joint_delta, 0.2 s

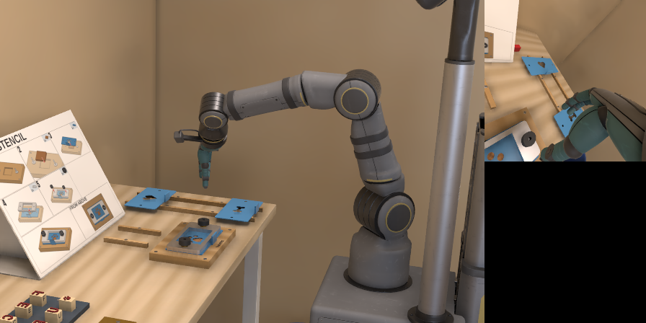R joints -41 11 -41 100 -31 63 84, 486 -68 1000, 1 1 -100, 33 -94 0, 65, tips 12 1 105, 20 78 106, 5 78 105. Torso joints 478. Base. Camera -50 1587 1549, 25 -93 -28, -96 -27 4

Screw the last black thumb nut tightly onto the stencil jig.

done
